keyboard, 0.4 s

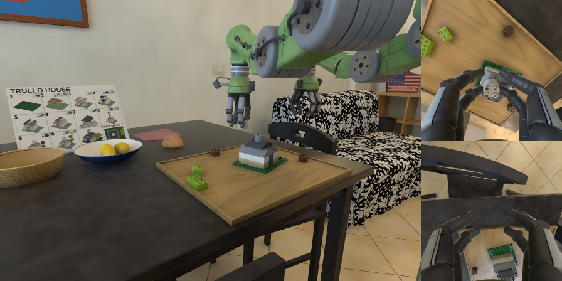R 387 151 999, 0 100 0, 54 0 -84, 45, tips 18 -31 147, 18 30 147, -18 30 147, -18 -30 146. L 93 149 800, 0 100 1, 38 -1 93, 25, tips 19 20 146, 18 -20 146, -18 -22 147, -18 22 147. Base. Camera 303, 0 26 97, 100 1 0

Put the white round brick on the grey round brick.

R> x1 L> d45 r4 s3 e15 middle 0 1 -1 ring 0 -1 -1
